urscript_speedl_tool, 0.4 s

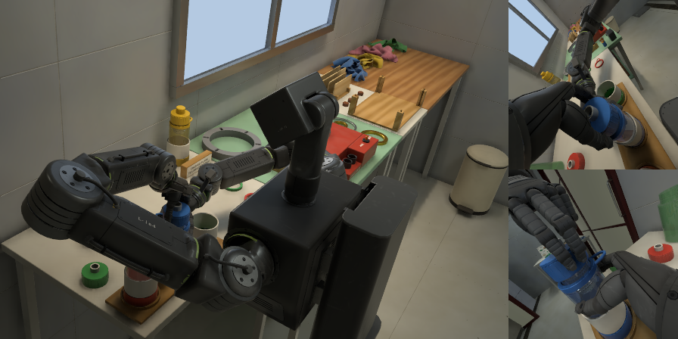R -87 812 1015, 17 31 -93, -98 0 -18, 61, tips 13 4 105, 20 78 105, 5 77 105, -8 35 48, -18 34 43. L -88 744 1008, -1 100 -1, -34 -1 -94, 68, tips 13 1 105, 20 -79 105, 5 -79 106, -9 -34 52, -18 -33 48. Base. Camera 1736, 7 51 86, 99 -13 0

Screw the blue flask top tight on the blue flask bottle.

speedl(in_tool([0.000, -0.001, 0.000, 0.00, 0.00, 0.00]), a=5) # right
rq_move(109) # right
set_thumb([0.000, 0.000, 0.000]) # right
set_index([0.000, 0.000, 0.000]) # right
set_middle([0.000, 0.000, 0.000]) # right
set_ring([0.000, 0.000, 0.000]) # right
set_little([0.000, 0.000, 0.000]) # right
speedl(in_tool([0.000, -0.002, 0.000, 0.00, 0.01, -1.85]), a=5) # left
rq_move(43) # left
set_thumb([0.000, 0.000, 0.000]) # left
set_index([0.000, 0.000, 0.000]) # left
set_middle([0.000, 0.000, 0.000]) # left
set_ring([0.001, 0.001, 0.003]) # left
set_little([-0.001, 0.000, 0.003]) # left
set_base([0.000, 0.000, 0.000])
